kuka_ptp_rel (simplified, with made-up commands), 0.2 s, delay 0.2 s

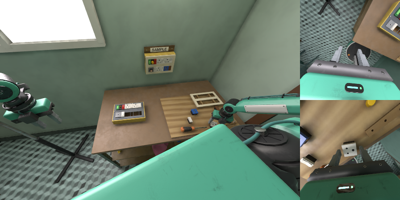R joints 52 104 -101 112 79 -43 57, 253 -612 49, 0 1 -100, -71 -70 0, 60. L joints 88 59 -81 119 93 -97 59, 497 277 317, 0 1 -100, -1 -100 -1, 48. Torso joints 706. Base. Head -24 49. Camera 125 -33 714, 60 -27 -75, -41 -91 0

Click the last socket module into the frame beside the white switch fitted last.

R: PTP_REL {A1 0.02, A2 0.10, A3 -0.05, A4 0.09, A5 -0.19, A6 0.20, A7 0.35}
